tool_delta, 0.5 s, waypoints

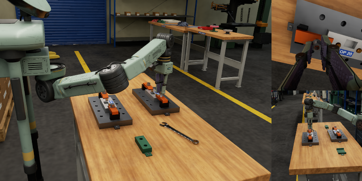R 144 435 1176, 0 100 0, -57 0 82, 16. Base. Camera 540, 1 35 94, 100 -3 0

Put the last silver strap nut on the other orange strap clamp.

R500500511500500500484 B500500500
